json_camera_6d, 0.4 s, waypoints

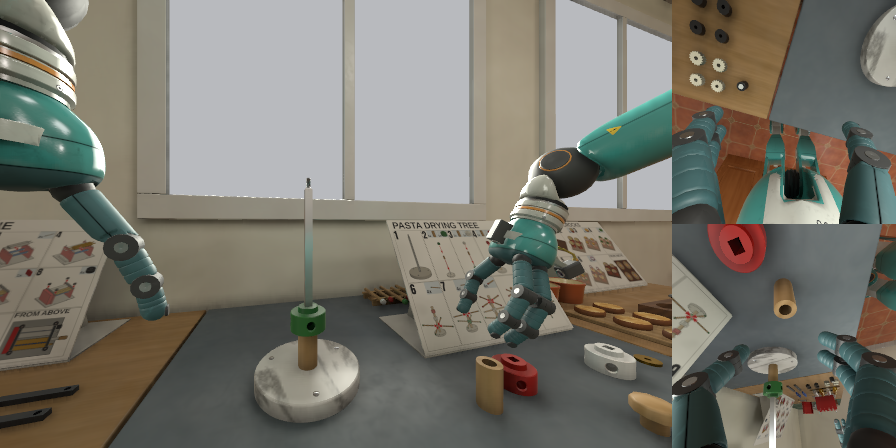R 211 131 322, -49 87 -1, -3 -3 -100, 76, tips 0 -47 145, 12 45 146, -12 46 147. L -212 63 144, 1 100 0, 86 0 51, 126, tips 0 75 145, 12 -74 147, -12 -74 147. Base. Head -31 0. Camera 255, 0 -100 0
{"right": {"position": [0.211, 0.131, 0.322], "rotation": [0.871, 0.490, -0.041, -0.030, -0.032, -0.999], "gripper": 0.076, "thumb": [0.000, -0.047, 0.145], "index": [0.012, 0.045, 0.146], "middle": [-0.012, 0.046, 0.147]}, "left": {"position": [-0.212, 0.063, 0.144], "rotation": [-0.509, 0.005, 0.860, 0.860, -0.004, 0.509], "gripper": 0.126, "thumb": [0.000, 0.075, 0.145], "index": [0.012, -0.074, 0.147], "middle": [-0.012, -0.074, 0.147]}, "base": [0.000, 0.000, 0.000], "head": [-0.533, 0.000]}

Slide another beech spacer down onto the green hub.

{"right": {"position": [0.242, 0.140, 0.316], "rotation": [0.864, 0.503, 0.014, 0.022, -0.009, -1.000], "gripper": 0.076, "thumb": [0.000, -0.048, 0.145], "index": [0.012, 0.045, 0.146], "middle": [-0.012, 0.046, 0.147]}, "left": {"position": [-0.212, 0.063, 0.144], "rotation": [-0.510, -0.003, 0.860, 0.860, 0.000, 0.510], "gripper": 0.126, "thumb": [0.000, 0.075, 0.145], "index": [0.012, -0.074, 0.147], "middle": [-0.012, -0.074, 0.147]}, "base": [0.000, 0.000, 0.000], "head": [-0.533, 0.000]}
